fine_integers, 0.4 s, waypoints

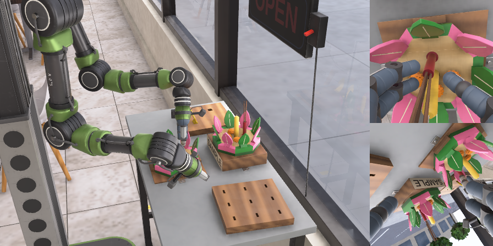R 420 -294 164, 26 74 -62, -68 59 42, 78, tips 0 -48 146, 12 47 147, -12 47 147. L 451 -44 112, -1 8 -100, -19 -98 -8, 26, tips 0 22 145, 12 -21 146, -12 -21 147. Base. Camera 159 -1406 986, 19 85 -50, 97 -24 -4
41954,-29388,16447,-7898,22921,9218,7844,0,-4834,14580,1151,4714,14653,-1151,4726,14684,45093,-4441,11231,-30453,2854,320,2639,0,2223,14523,1152,-2125,14617,-1152,-2126,14666,0,0,0

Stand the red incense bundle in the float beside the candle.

41943,-29385,16457,-7904,22927,9204,7935,0,-4863,14579,1151,4802,14719,-1152,4804,14667,44871,-3700,22147,-30450,2848,339,2658,0,2221,14522,1152,-2128,14610,-1151,-2160,14662,-2,6,3
